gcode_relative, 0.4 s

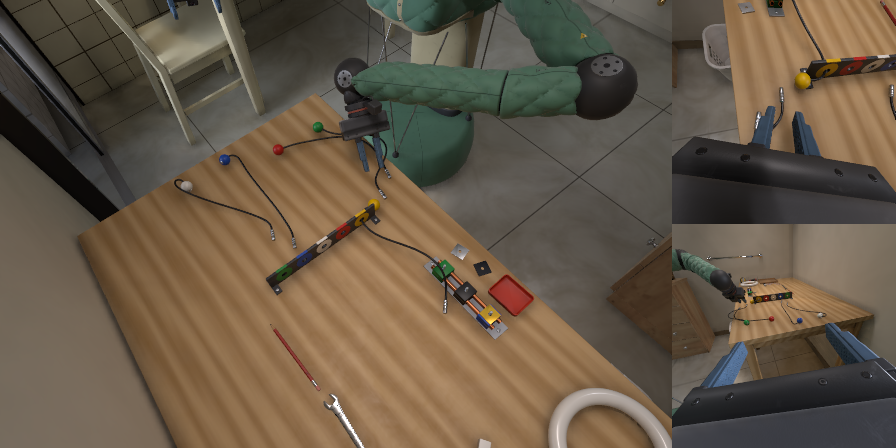R 680 -248 948, 35 92 -16, 93 -32 18, 110. L 641 411 805, 32 63 -70, 89 -45 0, 25. Camera 1080 892 1642, -27 -43 -86, -74 66 -10

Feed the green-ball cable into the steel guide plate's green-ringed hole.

T1 G91 G1 X0.0 Y-0.1 Z0.0
T2 G91 G1 X0.1 Y2.0 Z-0.3
